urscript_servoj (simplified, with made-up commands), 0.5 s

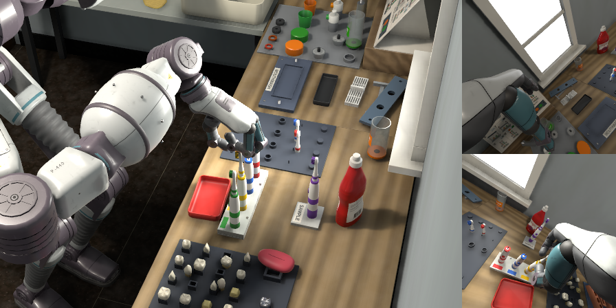R joints 116 31 -85 129 47 -91 84, 610 53 157, -1 0 -100, 98 19 -1, 10, tips 24 37 133, 26 81 136, 9 54 91. L joints 20 66 56 113 77 -97 3, 512 652 318, 0 0 -100, -100 0 0, 119, tips 21 13 152, 30 -130 154, 6 -130 154. Torso joints 291. Camera 1278 -934 1269, -41 60 -68, 83 55 -2
right: servoj([2.0317, 0.5490, -1.4878, 2.2460, 0.8254, -1.5928, 1.4591])
right: rq_move(233)
right: set_thumb([0.024, 0.037, 0.133])
right: set_index([0.026, 0.081, 0.136])
right: set_middle([0.009, 0.054, 0.091])
left: servoj([0.3536, 1.1435, 0.9745, 1.9786, 1.3412, -1.6852, 0.0466])
left: rq_move(0)
left: set_thumb([0.021, 0.013, 0.152])
left: set_index([0.030, -0.130, 0.154])
left: set_middle([0.006, -0.130, 0.154])
set_torso([0.291])

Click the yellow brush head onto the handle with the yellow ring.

right: servoj([2.0023, 0.5526, -1.5071, 2.2344, 0.7931, -1.5734, 1.4559])
right: set_index([0.025, 0.081, 0.136])
right: set_middle([0.009, 0.055, 0.094])
left: servoj([0.3538, 1.1476, 0.9683, 1.9748, 1.3411, -1.6809, 0.0477])
